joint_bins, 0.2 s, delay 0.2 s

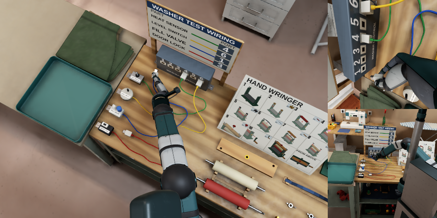R joints -92 62 75 -7 159, 32 789 92, -25 96 -8, 29 -1 -96, 5, tips 15 30 125, 17 56 126, 7 45 63. Torso joints 637. Base. Camera 3 245 1337, 3 31 -95, 99 -12 0

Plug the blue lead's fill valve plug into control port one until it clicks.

128 131 123 130 135 0 128 128 128 128 128 128 128 128 128 128 128 128 128
